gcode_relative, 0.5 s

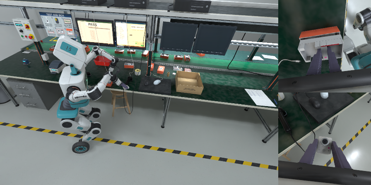R 535 -86 923, 61 22 -76, 33 -94 0, 44. L 369 236 844, -36 10 -93, -34 -94 4, 18. Base. Camera 386 -1268 1838, 19 74 -64, 98 -22 3

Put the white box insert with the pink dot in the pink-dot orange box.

T1 G91 G1 X0.0 Y0.0 Z0.0 A0.0 B0.0 C0.0 S33.9
T2 G91 G1 X-0.1 Y-0.1 Z-5.4 A0.0 B0.0 C0.0 S9.7
